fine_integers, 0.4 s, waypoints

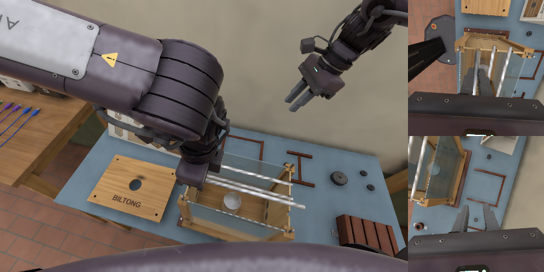R 493 -284 373, 0 35 -94, 100 1 0, 26. L 298 -8 349, 0 0 -100, 94 -34 0, 9. Base. Head -4 54. Camera 127 -7 744, 58 -4 -81, -7 -100 0
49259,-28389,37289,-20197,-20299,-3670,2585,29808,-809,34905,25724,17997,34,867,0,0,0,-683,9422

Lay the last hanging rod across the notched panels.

49352,-28382,37254,-20200,-20297,-3660,2585,29983,-989,30727,25703,17964,12,0,-6,11,4,-679,9425
